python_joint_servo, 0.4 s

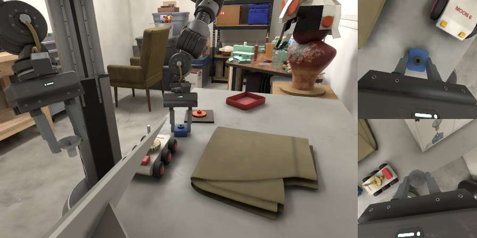R joints 53 21 -53 66 -66 -42 -93, 654 -191 159, 33 12 -94, 32 -95 0, 42. L joints 55 27 -104 80 -31 -28 -88, 512 155 18, 28 -21 -94, -60 -80 0, 43. Torso joints 935. Base. Camera 1083 -216 373, -76 49 -42, 55 84 -3
right.servo_j([0.920, 0.370, -0.920, 1.149, -1.157, -0.735, -1.615])
right.gripper.move(0.042)
left.servo_j([0.961, 0.467, -1.810, 1.398, -0.547, -0.488, -1.537])
left.gripper.move(0.043)
torso.move(0.935)
base.move(0.000, 0.000, 0.000)

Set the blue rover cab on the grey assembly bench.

right.gripper.move(0.032)
left.servo_j([0.959, 0.466, -1.811, 1.394, -0.543, -0.486, -1.540])
left.gripper.move(0.057)
